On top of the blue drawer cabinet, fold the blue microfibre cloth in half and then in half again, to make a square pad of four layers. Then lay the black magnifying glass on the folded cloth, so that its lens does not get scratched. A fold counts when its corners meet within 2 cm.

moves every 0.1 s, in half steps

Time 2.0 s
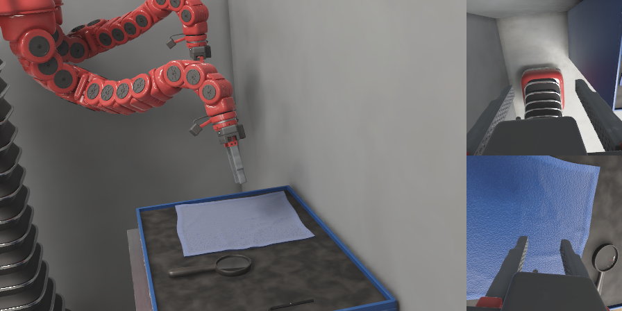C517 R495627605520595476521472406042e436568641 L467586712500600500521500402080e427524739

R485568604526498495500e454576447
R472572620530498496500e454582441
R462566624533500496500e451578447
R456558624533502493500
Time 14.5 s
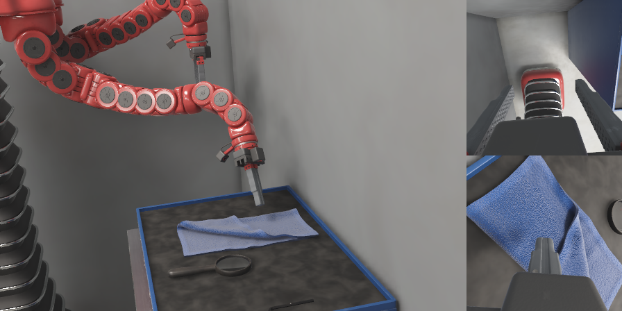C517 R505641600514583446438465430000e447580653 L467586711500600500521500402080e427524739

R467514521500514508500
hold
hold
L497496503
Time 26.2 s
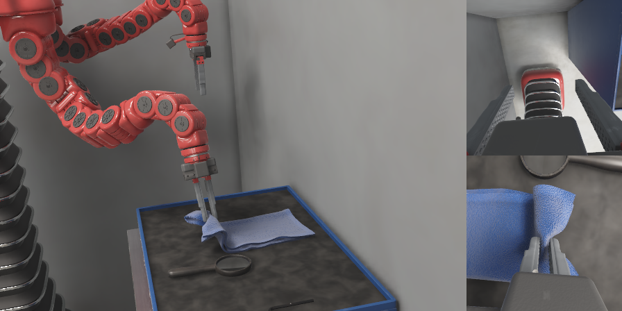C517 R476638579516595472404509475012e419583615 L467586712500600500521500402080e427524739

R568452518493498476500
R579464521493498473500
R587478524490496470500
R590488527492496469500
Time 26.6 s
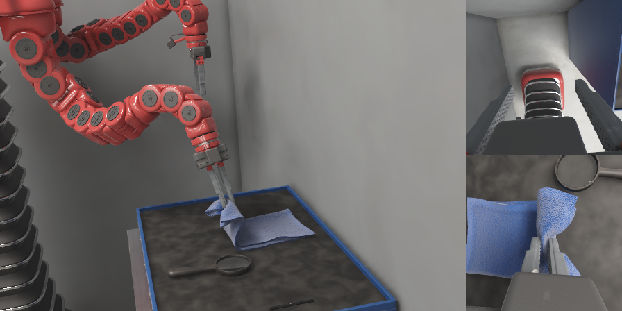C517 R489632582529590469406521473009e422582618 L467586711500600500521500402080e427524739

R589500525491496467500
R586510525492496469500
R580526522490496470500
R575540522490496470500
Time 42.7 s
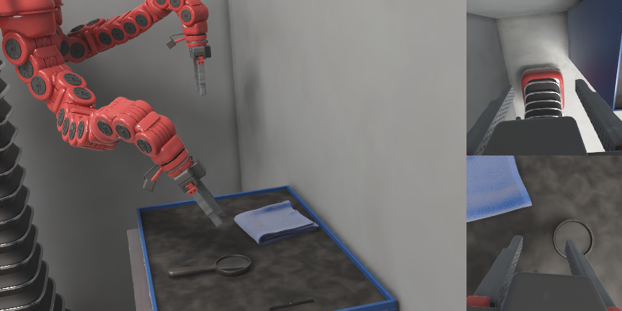C517 R480631558552586501500501400056e409582591 L467586711500600500521500402080e427524739

R435546407500518497500
R444544423497516497500
R458536440497512497500
R474522464497508500500
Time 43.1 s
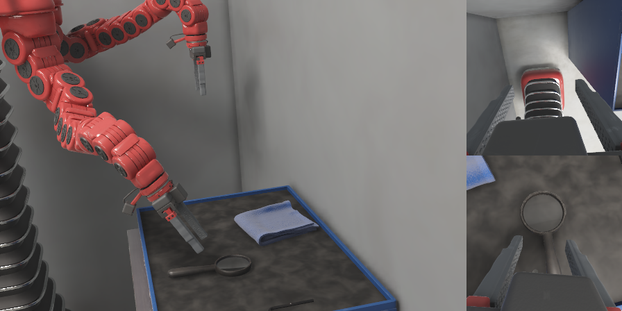C517 R470639544553585496491501400056e404584586 L467586711500600500521500402080e427524739

hold
hold
hold
R506512506499506499500
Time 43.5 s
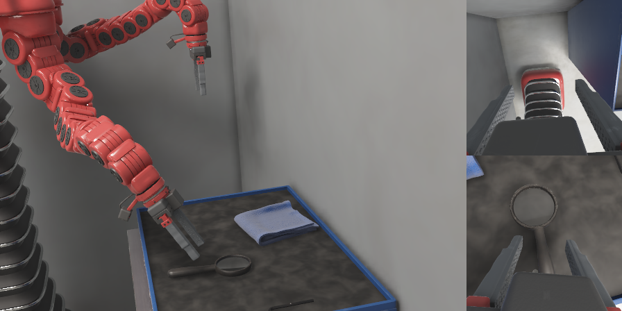C517 R469641541552585495489500401056e404584585 L467586712500600500521500402080e427524739

R514528506499512499500
R518544507499514499500
R517550506
R511552503500506500500
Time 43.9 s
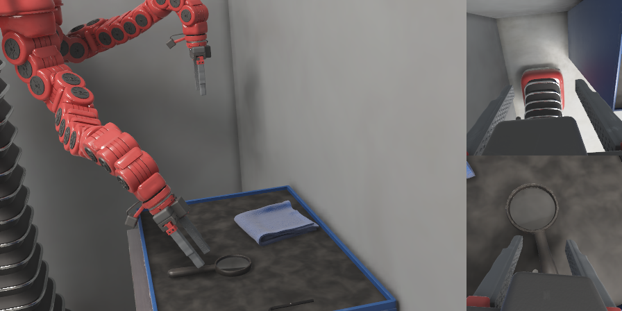C517 R472647542552585491483500401056e406587588 L467586712500600500521500402080e427524739

R506546503
R501528499
hold
hold
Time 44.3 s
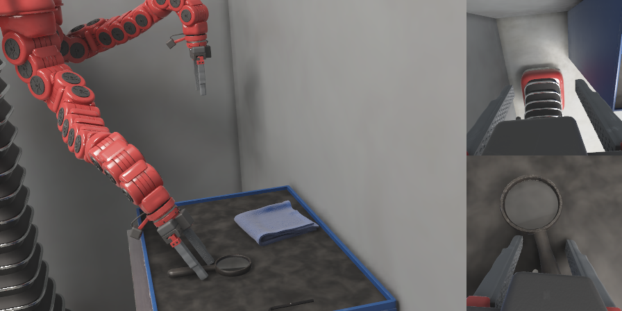C517 R473653542552585490482500402056e408589589 L467586711500600500521500402080e427524739

R497500503500500500460
R497500503500500500460
R497500503499500501460
R499500504499500501460
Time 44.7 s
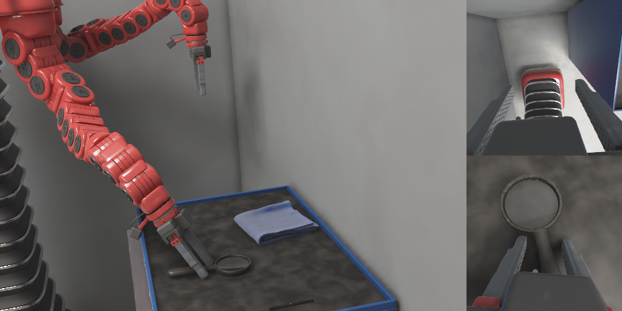C517 R473653542552585490482500402039e408589589 L467586712500600500521500402080e427524739

R499500501500500500461
hold
hold
hold
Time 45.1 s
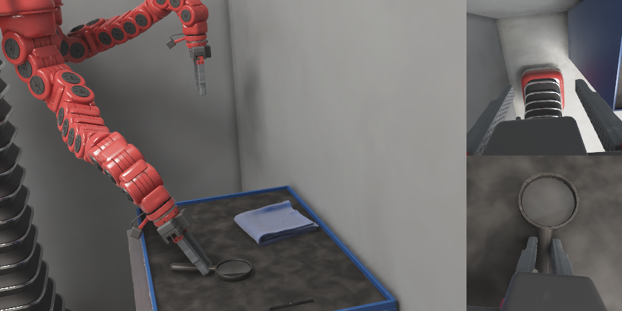C517 R473653542552585491482500402017e408589589 L467586712500600500521500402080e427524739

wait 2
R500482503
R501462504
R508440514
R511432526500502500500
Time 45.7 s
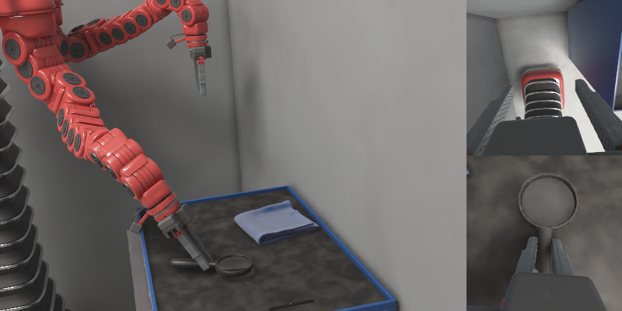C517 R474649543552585491482500402017e407588589 L467586711500600500521500402080e427524739

R521432541
R532442561500504500500
R544452574500504500500
R554462584500504500500
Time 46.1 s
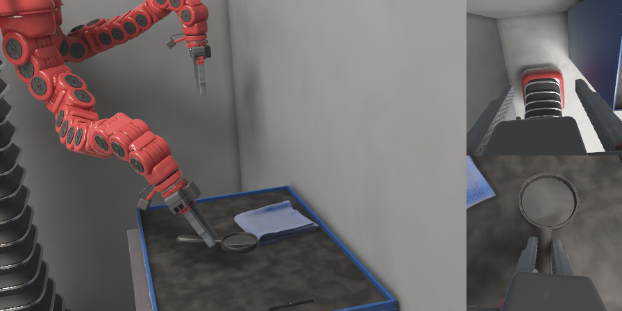C517 R479639551552585489479499402017e408587593 L467586712500600500521500402080e427524739

R558474597501504499500
R558486605500506500500
R559492610500506500500
R562494610500506497500
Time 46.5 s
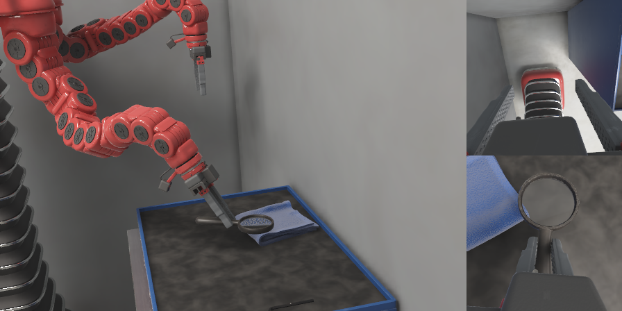C517 R489637568551585487476499403017e412589602 L467586711500600500521500402080e427524739

R564496608500506497500
R562502607500506497500
R558514600
R551528590500502500500
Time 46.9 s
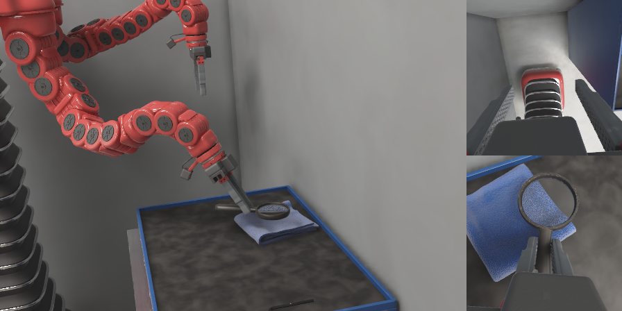C517 R500637586551585485473500404017e420591613 L467586711500600500521500402080e427524739

R540540573500502500500
R529542556
R515542536
R504538518
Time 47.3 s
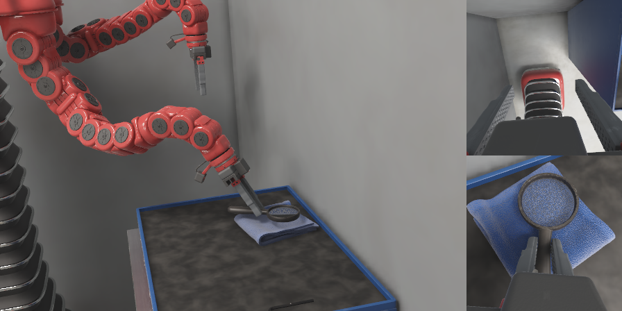C517 R506645596550585485472500404017e424595621 L467586712500600500521500402080e427524739

R498530507
R497522503
R499512501
hold
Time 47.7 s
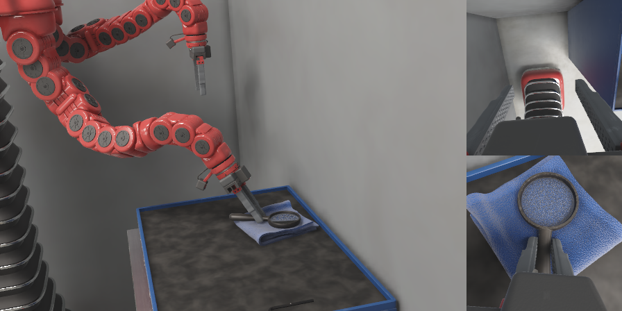C517 R506650597551584485472500404017e424598622 L467586712500600500521500402080e427524739

hold
hold
R499500501501500501510
R499496501500500500519
hold
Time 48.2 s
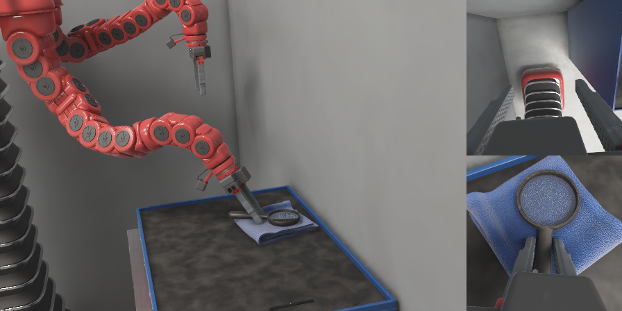C517 R506650597551585485472500404029e424598622 L467586712500600500521500402080e427524739

R499488501500500500508
R494476503
R490462504
R487446504
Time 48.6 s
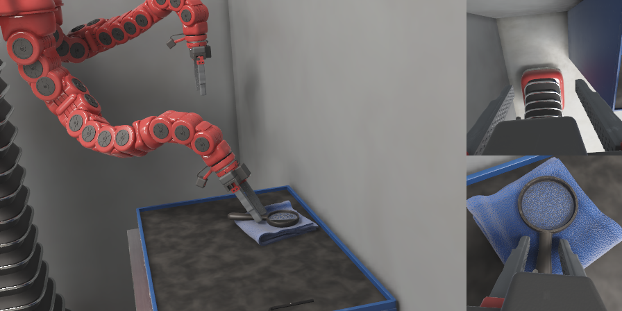C517 R506647597551584485472499404037e424597622 L467586711500600500521500402080e427524739

R483436503
R484426501
R482422501
R482420498
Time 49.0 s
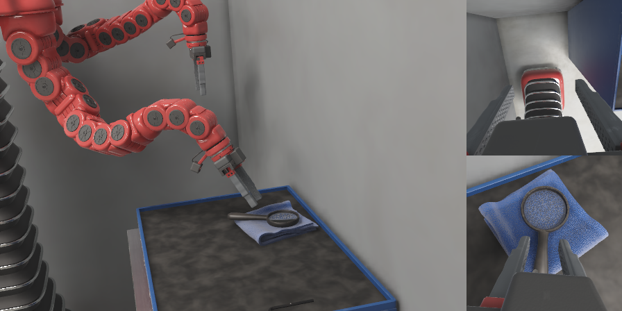C517 R504636597551584484472499404037e422592619 L467586712500600500521500402080e427524739

R479416498500500503500
R480422497
R482434496499500501500e500458486 Le501500501
R489456497
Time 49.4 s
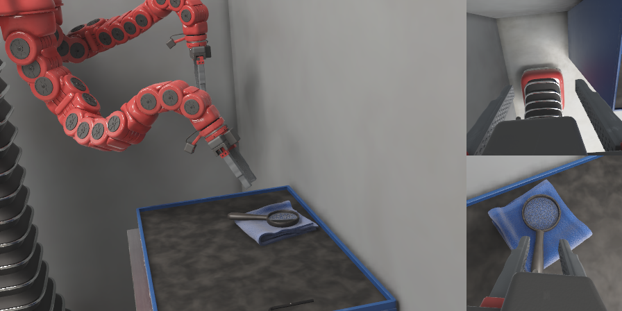C517 R501623596551585484472499404037e422585616 L467586711500600500521500402080e427524739

R492478500
hold
hold
hold
